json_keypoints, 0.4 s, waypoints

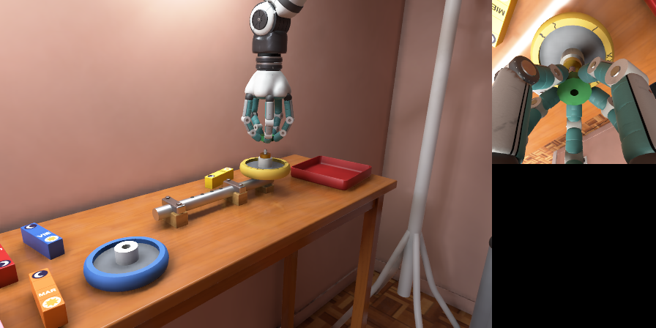R 697 1 143, 0 0 -100, -97 23 0, 29, tips 0 -23 146, 21 -8 147, 14 18 146, -13 18 147, -21 -7 146. Camera 225 644 311, 61 -74 -29, -77 -64 1
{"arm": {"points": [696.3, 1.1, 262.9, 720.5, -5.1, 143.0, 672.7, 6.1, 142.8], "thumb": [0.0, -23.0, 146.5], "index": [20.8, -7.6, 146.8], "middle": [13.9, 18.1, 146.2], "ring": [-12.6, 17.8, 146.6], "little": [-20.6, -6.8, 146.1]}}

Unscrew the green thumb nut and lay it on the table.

{"arm": {"points": [593.8, -11.1, 267.1, 609.2, -19.1, 147.1, 578.7, -3.1, 147.1], "thumb": [0.0, -9.5, 139.8], "index": [-0.3, -1.1, 134.8], "middle": [4.4, 0.9, 136.2], "ring": [-1.2, -0.9, 134.6], "little": [-5.8, -0.2, 138.1]}}
